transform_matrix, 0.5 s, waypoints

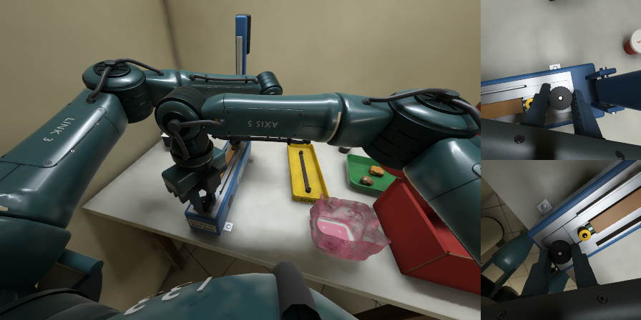R 300 151 97, -1 0 -100, 91 -40 -1, 28. L 566 152 97, 18 44 -88, 92 -39 -1, 29. Base. Head 14 40. Camera 112 21 401, 74 19 -65, 25 -97 0
right matrix: 0.404 0.915 -0.010 0.300 0.915 -0.404 0.000 0.151 -0.005 -0.009 -1.000 0.097; gripper: 0.028
left matrix: 0.352 0.919 0.177 0.566 0.806 -0.394 0.441 0.152 0.476 -0.013 -0.880 0.097; gripper: 0.029
base: 0.000 0.000 0.000
head: 0.251 0.701

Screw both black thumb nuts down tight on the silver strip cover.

right matrix: 0.938 0.348 -0.003 0.298 0.348 -0.938 0.001 0.154 -0.002 -0.002 -1.000 0.097; gripper: 0.022
left matrix: 0.831 0.349 0.433 0.566 0.305 -0.937 0.171 0.152 0.466 -0.010 -0.885 0.097; gripper: 0.023
base: 0.000 -0.001 0.000
head: 0.251 0.698
